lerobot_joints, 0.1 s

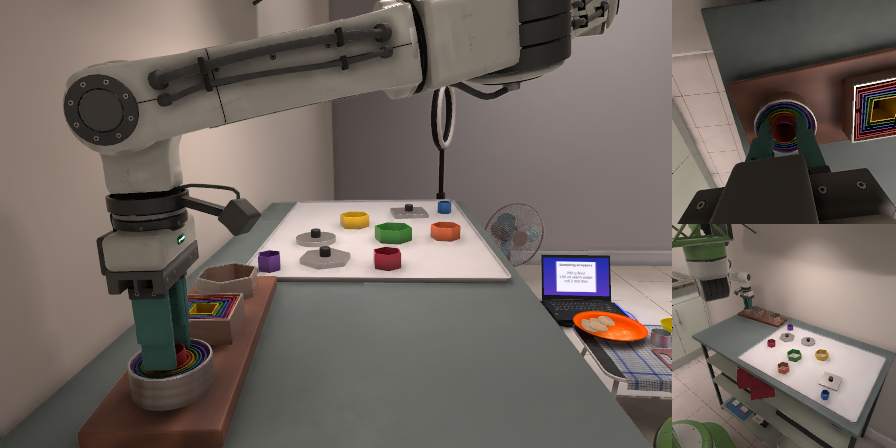R joints -80 78 94 52 -83 -79 11, 730 471 67, 0 0 -100, 27 -96 0, 30. Torso joints 434. Base. Camera 446 818 289, 29 -92 -25, -96 -29 -3
{"j1.pos": -80.0, "j2.pos": 78.1, "j3.pos": 94.3, "j4.pos": 52.3, "j5.pos": -83.0, "j6.pos": -79.4, "j7.pos": 10.7, "grip.pos": 32, "t1.pos": 434.4, "forward.pos": 0.0, "left.pos": 0.0, "turn_left.pos": 0.0}

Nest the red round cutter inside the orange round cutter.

{"j1.pos": -80.0, "j2.pos": 78.1, "j3.pos": 94.3, "j4.pos": 52.3, "j5.pos": -83.0, "j6.pos": -79.4, "j7.pos": 10.7, "grip.pos": 73, "t1.pos": 434.4, "forward.pos": 0.0, "left.pos": -0.1, "turn_left.pos": 0.0}
